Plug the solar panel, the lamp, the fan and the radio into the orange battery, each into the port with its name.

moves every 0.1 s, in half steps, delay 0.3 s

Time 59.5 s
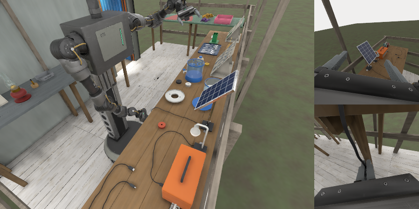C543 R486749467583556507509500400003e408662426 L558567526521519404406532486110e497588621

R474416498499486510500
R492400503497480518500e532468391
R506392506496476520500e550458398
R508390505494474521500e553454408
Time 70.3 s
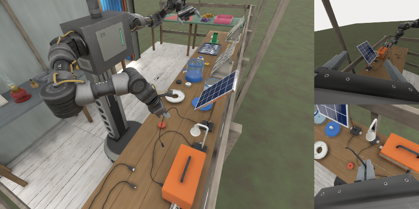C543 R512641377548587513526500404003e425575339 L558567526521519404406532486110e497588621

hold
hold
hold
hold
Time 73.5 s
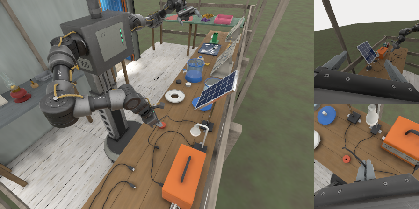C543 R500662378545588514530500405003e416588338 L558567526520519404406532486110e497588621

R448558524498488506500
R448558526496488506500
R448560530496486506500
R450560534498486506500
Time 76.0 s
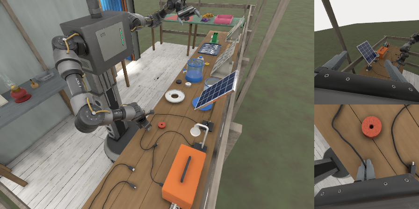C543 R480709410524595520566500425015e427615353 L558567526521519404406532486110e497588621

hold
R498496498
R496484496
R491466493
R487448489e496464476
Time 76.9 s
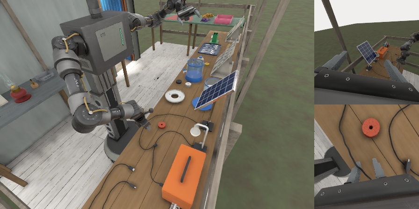C543 R478701408524595520566499425035e425609348 L558567526521519404406532486110e497588621

R524500428502520500500
R530516425502522498500
R532520425502522498500
R532520425500522498500
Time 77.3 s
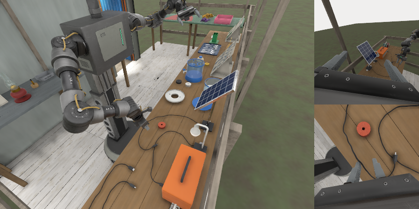C543 R479694398526595519559500420035e420603344 L558567526521519404406532486110e497588621

R531518429500520498500
R524516442500518498500
R517512459500514498500e500498498
R508506479
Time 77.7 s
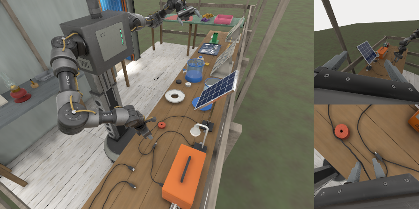C543 R485698383529594515546500411035e417604343 L558567526521519404406532486110e497588621

R503500492
hold
hold
hold
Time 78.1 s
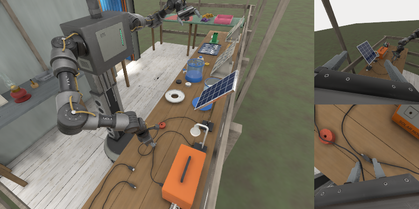C543 R489700375531594513539500408035e418604343 L558567526521519404406532486110e497588621

R500500500500500500466
hold
hold
hold
hold
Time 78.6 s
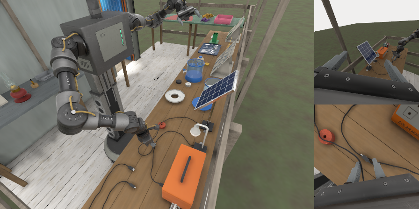C543 R488700375531594513539500408032e418604343 L558567526521519404406532486110e497588621

hold
R492504507500496500500
R477508520502488500500
R462514533502482498500
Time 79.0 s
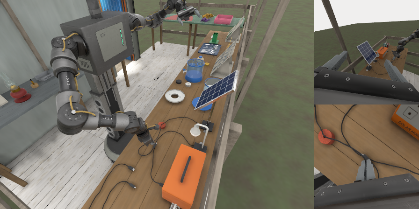C543 R488700375531594513539500408003e418604343 L558567526521519404406532486110e497588621

R453516544500476498500
R454518550500472498500
R456518554502470500500
R462520557502470500500
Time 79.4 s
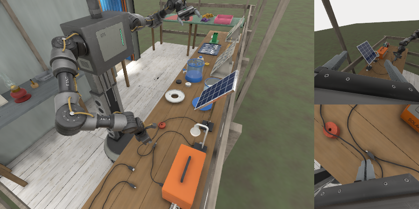C543 R482702381530594517550500413003e414606342 L558567526520519404406532486110e497588621

R475520562502470500500
R489520563500472500500e527516516
R499518566500474500500e540514521
R509516563500476500500
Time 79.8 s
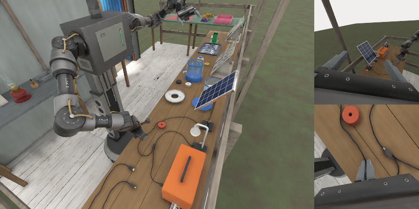C543 R474706393526593524567500426003e413609344 L558567526521519404406532486110e497588621

R513516563500476500500
R512514557500478500500
R512510545500482500500
R508506529500488500500
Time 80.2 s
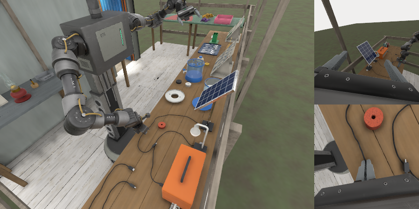C543 R475710406522593528580500440003e422613349 L558567526521519404406532486110e497588621

R503504514500494500500
hold
hold
hold
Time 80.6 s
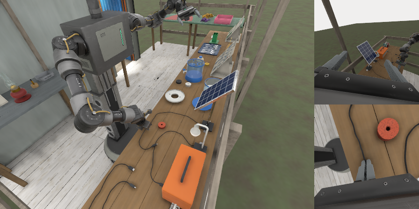C543 R477712413519593530585500447003e427615353 L558567526521519404406532486110e497588621

R500498500500500500531
hold
hold
hold
hold
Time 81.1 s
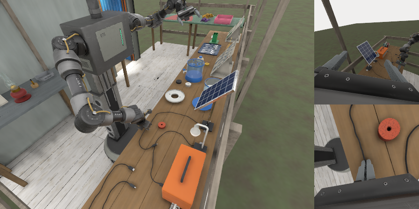C543 R477711413519593530585500447016e427615353 L558567526521519404406532486110e497588621

hold
R500498500
R500482500
R500462500
R500442500
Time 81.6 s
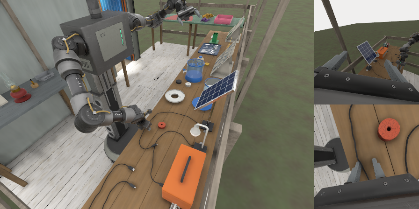C543 R477711413519593530585500447034e427615353 L558567526521519404406532486110e497588621

R500432498e504458480
R503436486500506500500e500456478
R508450473500514500500
R513476455500526502500
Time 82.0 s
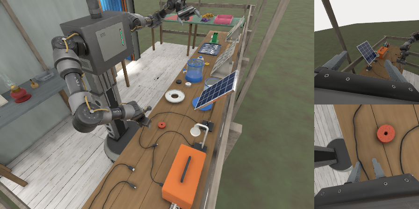C543 R477701413519593530585500447034e427609349 L558567526521519404406532486110e497588621

R517498440500534502500
R520510428500538500500
R522514426500540500500
R520514424500540500500
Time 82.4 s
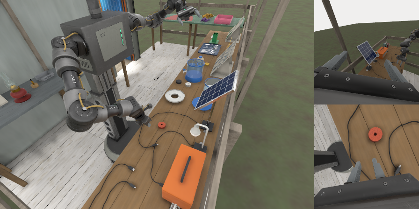C543 R480695404523594526575500434034e424604345 L558567526521519404406532486110e497588621

R520514428500540500500
R518514428498538500500
R519512432498536500500e492498497
R514510445498530500500
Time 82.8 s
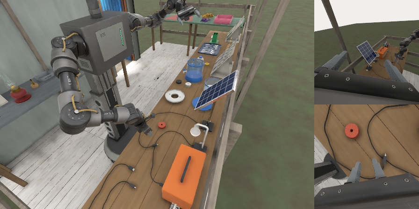C543 R484697389529594519553500415034e418605343 L558567526521519404406532486110e497588621

R509506461500522500500
R503504482
hold
R500500500
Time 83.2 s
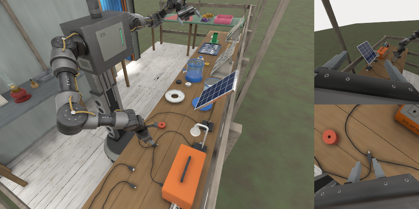C543 R487700378532594512534500406034e417604343 L558567526521519404406532486110e497588621

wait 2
R504524504500508500500
R509546507500516500500
R511550507500516500500
R512538505500510500497
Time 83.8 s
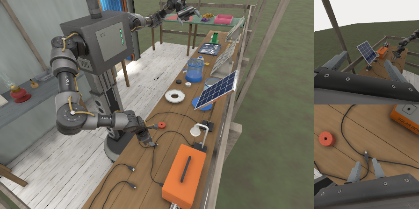C543 R487700377533594511533500405034e417606343 L558567526521519404406532486110e497588621

R510532503
R508526503
R504516502
hold
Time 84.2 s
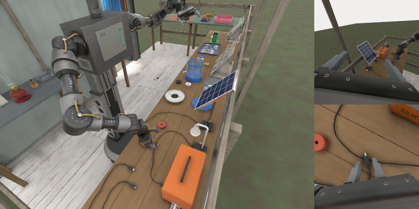C543 R490709378533594509524500403031e419612347 L558567526521519404406532486110e497588621

hold
R500498500498502500469
hold
R500500500500500500500
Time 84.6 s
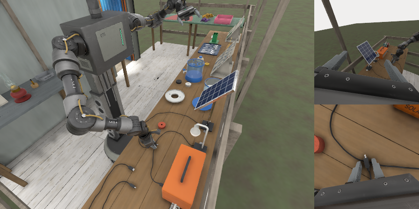C543 R490712379533594508524500403031e420613348 L558567526521519404406532486110e497588621

R500500500
hold
hold
R503474490500508500500e499482490
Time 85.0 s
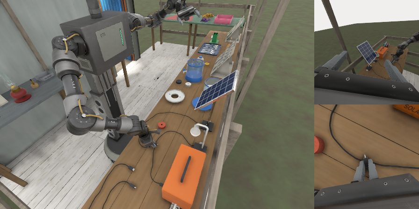C543 R490712379533594508523500403012e420613348 L558567526521519404406532486110e497588621

R508446477500518500500e496466480
R513424461500528500500e494456476
R516424449500534500500e496458478
R518440444500538500500
R516464447500540500500
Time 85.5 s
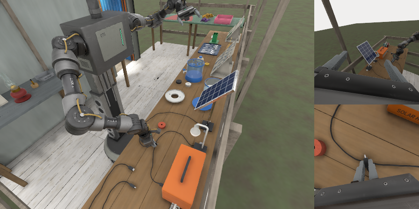C543 R492705376534594505515500401012e419608345 L558567526521519404406532486110e497588621

R518484446500540500500
R520492444500540500500
R520498446500540500500
R518502448500540500500
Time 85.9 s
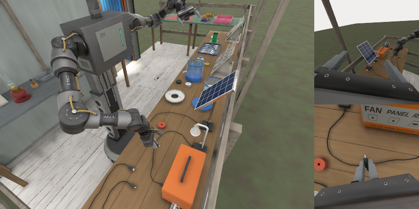C543 R495694364534594496487500401012e420604343 L558567526521519404406532486110e497588621

R522510452500530500500
R529516456498520500500
R539524463
R546526470e546506526
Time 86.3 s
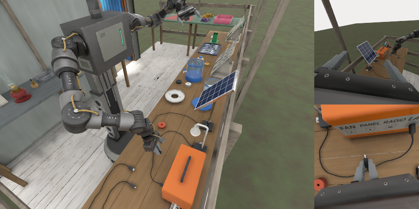C543 R499694353532594487460501408012e423605345 L558567526521519404406532486110e497588621

R542518477500500500500
R535508481
R519502490
hold
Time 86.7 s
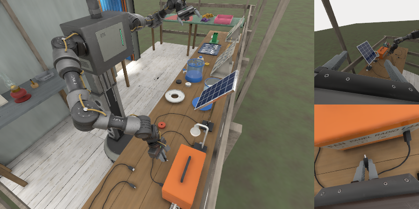C543 R507699346530594485455500411012e432606350 L558567526521519404406532486110e497588621

R500498500
hold
R500500500
R504502498500500502500
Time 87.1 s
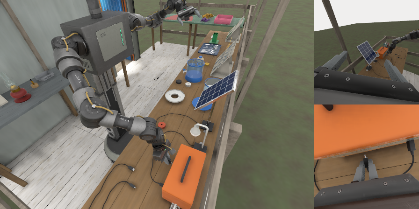C543 R511700344531594485455500411012e434606352 L558567526521519404406532486110e497588621

R511502493502500504500
R515500491504500504500
R515500491
R513500493
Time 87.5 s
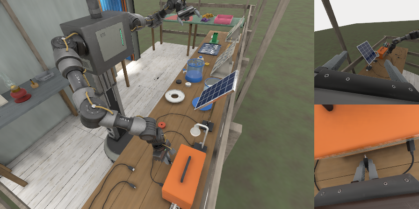C543 R511700344530594485455500411012e436606353 L558567526521519404406532486110e497588621

R515500491
R517500491
R521500488
R521500488
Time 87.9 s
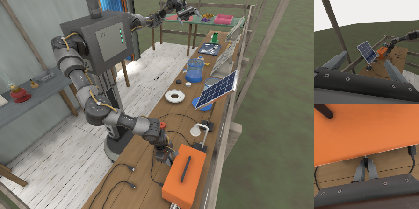C543 R514700343528595487455501411012e440606355 L557567526521519404406532486110e497588621

R519502490 L504502498
R512500495
R506500498
R502500500
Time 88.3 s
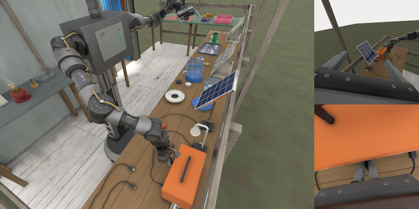C543 R515700342527595487455501411012e442606357 L557567526521519404406532486110e497588621

R500502500
R498500500 L502500500
hold
hold
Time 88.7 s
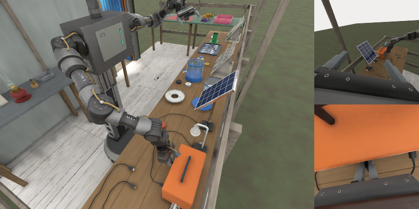C543 R515700342528595486455501411012e441606356 L558567526521519404406532486110e497588621

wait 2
R500500500500500500522
R500498500
R492488505
R482472505
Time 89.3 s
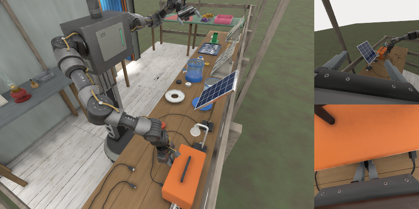C543 R515700342529595486455501411012e440606356 L558567526521519404406532486110e497588621

R464458505
R448454500
R425470486500502500500e424476450
R409492471500502500500
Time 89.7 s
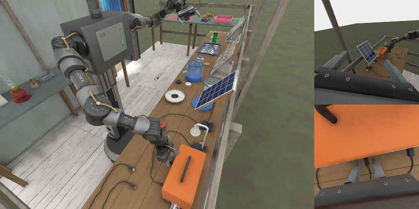C543 R513696343529595486455501411034e435604351 L558567526520519404406532486110e497588621

R403508459500502498500
R402514457500502498500
R404516455498502498500
R406518457498502498500
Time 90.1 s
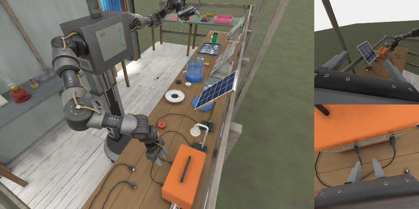C543 R497691339529595485454500411034e418601342 L558567526520519404406532486110e497588621

R409520459e414490483
R413522463500502498500e425490488
R419526464
R425528466500502498500
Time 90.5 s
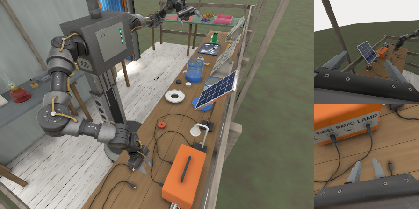C543 R477695330530594484453500412034e400600337 L558567526520519404406532486110e497588621

R442524472
R456518481
R477510490 L500500500
hold
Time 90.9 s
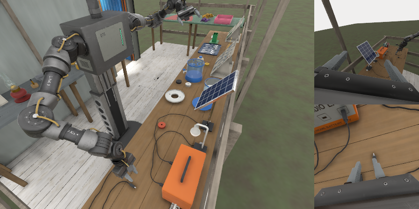C543 R461700323531594483451500413034e387599336 L558567526520519404406532486110e497588621

hold
hold
hold
R508520495
